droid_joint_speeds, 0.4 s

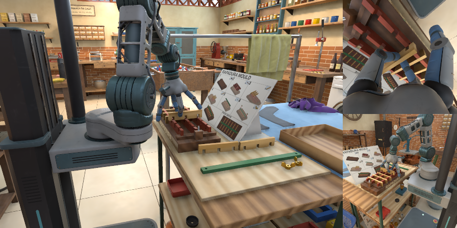R joints 57 -118 8 121 13 44 -41, 364 131 897, 18 1 -98, -5 100 0, 5, tips 0 -12 156, 98 0 155, 0 12 157, -101 0 155. Torso joints 542. Base. Camera 123 -736 1187, 22 92 -31, 97 -23 -1

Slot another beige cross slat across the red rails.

[-0.01, 0.01, 0.08, 0.04, -0.02, -0.12, 0.03, 1.00, 0.000, 0.000, 0.000, 0.000, 0.000, 0.000, 0.000, 0.000, 0.000, 0.000, 0.000, 0.000, 0.000, 0.000, 0.000, 0.000]
